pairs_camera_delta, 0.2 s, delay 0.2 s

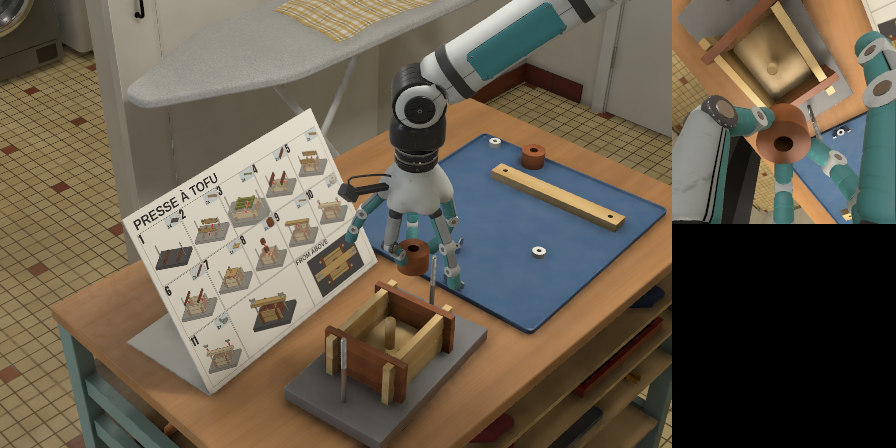R 112 35 1432, 2 81 59, 62 -47 63, 40, tips 0 -27 146, 90 -29 145, 16 23 146, -17 23 146, -89 -29 145. Base. Camera 1086, -1 -81 -59

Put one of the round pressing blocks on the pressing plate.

position x=-31 y=+65 z=+14 rotation rx=+0.0 ry=-0.5 rz=+0.0 grip=-15 thumb thumb_x=+0 thumb_y=+16 thumb_z=-8 index index_x=+0 index_y=+0 index_z=+0 middle middle_x=-10 middle_y=-13 middle_z=-7 ring ring_x=+10 ring_y=-12 ring_z=-7 little little_x=+0 little_y=+0 little_z=+0 | base forward=+0 left=+0 turn_left=+0.0
